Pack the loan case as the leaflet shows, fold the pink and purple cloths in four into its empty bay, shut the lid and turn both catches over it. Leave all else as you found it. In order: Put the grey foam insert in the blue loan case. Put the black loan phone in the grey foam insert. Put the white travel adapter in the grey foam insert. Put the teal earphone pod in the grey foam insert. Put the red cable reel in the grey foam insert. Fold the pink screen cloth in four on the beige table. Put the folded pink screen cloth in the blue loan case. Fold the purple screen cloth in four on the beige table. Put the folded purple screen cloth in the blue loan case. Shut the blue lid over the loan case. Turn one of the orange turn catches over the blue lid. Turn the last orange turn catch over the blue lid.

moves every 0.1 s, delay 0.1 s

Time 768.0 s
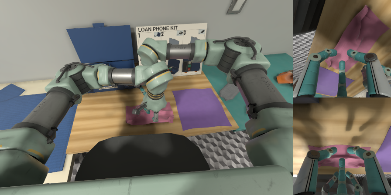C553 R503619342501600492593496463031t500477646i520512647m480511647e570553327 L507619314500600502407499537030t500523646i520488646m480488647e439570319 E496553

R505506490500503500500t500496500i504502500m496502500 L502506494500503500500t500505500i504498500m496498500
R510514482500505500500t500494500i505503500m495503500 L504514490500506500500t500506500i505497500m495497500
R512523479500506500500 L505523488500507500500
R510527484501505500500 L504527490500505500500i503499500e502512497
R506528490 L502528494e500511497
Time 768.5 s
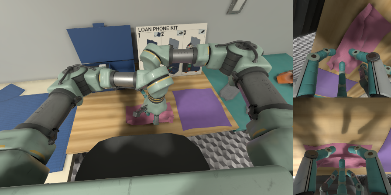C553 R506623338501600492591496459040t500472646i524514647m476514647e573556326 L508623312500600501409499542040t500528646i524486646m476486647e440573318 E496553

R502525495 L500525497
R500516498 L499516498
R499507499
L499501499
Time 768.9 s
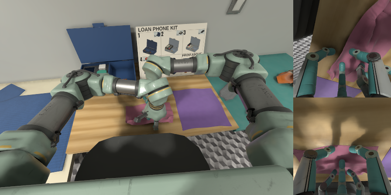C553 R507632335501600493590496457042t500471646i525515647m475514647e575562326 L509632311500600501410499544042t500529646i525486647m475486647e440576317 E496553

hold
hold
Rt500500501
R499501499
L499501499
Ri501499501 Lt500500501
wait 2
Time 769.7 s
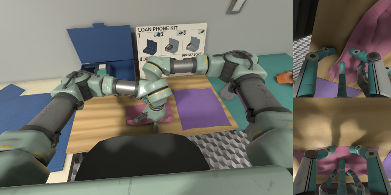C553 R507632336500600493590497456041t500472647i525515647m475514647e575562326 L509632311500600502410499544042t500529647i525486646m475485646e440577318 E496553

Rt500505500i496497500m505497500 Lt500495500i496502500m504502500
L500501500
R500501498t500505500i496497500 Lt500494500i496502500
Rt500505500i496497500m505497500 L500500500t500495500i496502500m504502500
Rt500505500i496497500m505497500 L499500501t500495500i496502500m503502500
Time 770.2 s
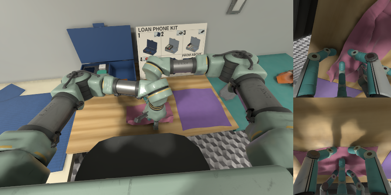C553 R507632336500600493590497457032t500477646i521513646m479512647e575562326 L509632312500600502410499544034t500524647i522488646m478487646e440576318 E496553

Rt500505500i496497500m505497500 Lt500495500i496502500m503502500
Rt500505500i496498500m505497499 L499501501t500495500i496502500m503503500
Rt500504500i496498500m505497499 L500501501t500495500i496502500m503502500
Rt500504500i496498500m505497499 L500500501t500495500i496502500m503502500
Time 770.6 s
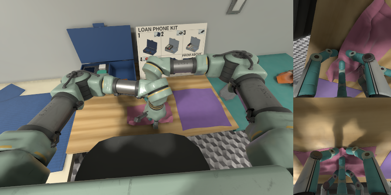C553 R507632336500600493590497457021t500482646i517510646m484509647e575562326 L509632312500600502410499544024t500519647i518490647m481489646e440576318 E496553

R500501499t500504500i496497500m504498500 L500501501t500495500i496503500m503502500
Rt500504500m504498500 Lt500496500i496503500m503502500
Rt500504500i497497500m504498500 L499501501t500496500i496503500m503502500
Rt500504500i497498500m504498500 L499501501t500496500i495503500m503503500
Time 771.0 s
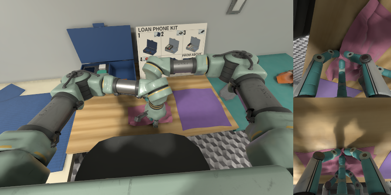C553 R507632336500600493590497457011t500488646i512508646m488506647e575562326 L509632313500600502410499544015t500513646i514492647m484490646e440576318 E496553

Rt500504500i496498500m505497500 L499501501t500495500i495503500m504503500
R500502499t500504500i496497500 L499501501t500500499i495503500
R500502499t500505500i496497500m501499499 L499501501t500501500i494503500m500501500
Rt500501500i495496500 Li494503499
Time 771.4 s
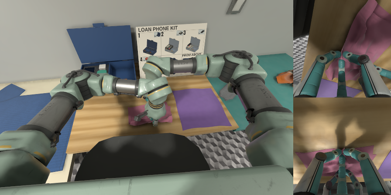C553 R507632336500600493590497457006t500490647i510506647m490506648e575562326 L509632313500600502410499544010t500511647i510495647m486490647e439576318 E496553

R500502499t500500499i494496499 Li494503499
Rt500514492i483490489m518489489 Li493504499
Rt500526483i471482474m532481474 L499501500t500498499i497502498m501503499
Rt500535474i463478459m540477460 Lt500485493i482511487m517511490
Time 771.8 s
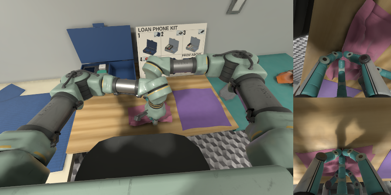C553 R507632336501600493590497456004t500490647i507505648m490505647e575562326 L509632313500600502410499544008t500513647i506497648m485490647e439576318 E496553

Lt500473483i469518470m532519476
Lt500467476i461523457m538522465
Lt500468476
R500500498 L500499499m535520467
